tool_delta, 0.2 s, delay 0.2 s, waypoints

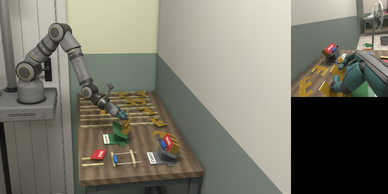R -58 666 1475, 81 55 20, 22 3 -97, 10, tips 15 23 91, 15 54 92, 6 37 53. Base. Camera 1626, 1 36 93, 100 -3 0

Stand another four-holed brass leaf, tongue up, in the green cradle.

R465501511494500500490t501505498i501494498m500500500 B501500500
